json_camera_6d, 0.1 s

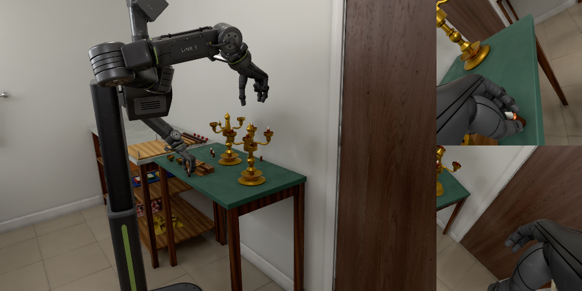R 99 -132 1004, 6 95 29, 79 -22 57, 55, tips 13 5 105, 20 73 106, 5 73 105, -8 34 55, -17 33 50. L -158 139 1856, 2 98 22, -89 -8 45, 9, tips 13 -29 105, 20 -50 106, 5 -50 106, -9 -34 55, -18 -33 50. Base. Camera 695, -6 -95 -29
{"right": {"position": [0.099, -0.132, 1.004], "rotation": [-0.609, -0.196, 0.769, 0.791, -0.224, 0.570], "gripper": 0.055, "thumb": [0.013, 0.005, 0.105], "index": [0.020, 0.073, 0.106], "middle": [0.005, 0.073, 0.105], "ring": [-0.008, 0.034, 0.055], "little": [-0.017, 0.033, 0.050]}, "left": {"position": [-0.158, 0.139, 1.856], "rotation": [-0.460, 0.203, -0.864, -0.888, -0.079, 0.454], "gripper": 0.009, "thumb": [0.013, -0.029, 0.105], "index": [0.020, -0.050, 0.106], "middle": [0.005, -0.050, 0.106], "ring": [-0.009, -0.034, 0.055], "little": [-0.018, -0.033, 0.050]}, "base": [0.000, 0.000, 0.000]}

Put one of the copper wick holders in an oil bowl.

{"right": {"position": [0.099, -0.132, 1.004], "rotation": [-0.609, -0.195, 0.769, 0.791, -0.223, 0.570], "gripper": 0.055, "thumb": [0.013, 0.005, 0.105], "index": [0.020, 0.073, 0.105], "middle": [0.005, 0.074, 0.105], "ring": [-0.008, 0.034, 0.056], "little": [-0.017, 0.033, 0.050]}, "left": {"position": [-0.158, 0.140, 1.856], "rotation": [-0.459, 0.204, -0.865, -0.888, -0.080, 0.453], "gripper": 0.000, "thumb": [0.013, -0.032, 0.104], "index": [0.020, -0.048, 0.105], "middle": [0.005, -0.048, 0.105], "ring": [-0.009, -0.034, 0.055], "little": [-0.018, -0.033, 0.050]}, "base": [0.000, 0.000, 0.000]}
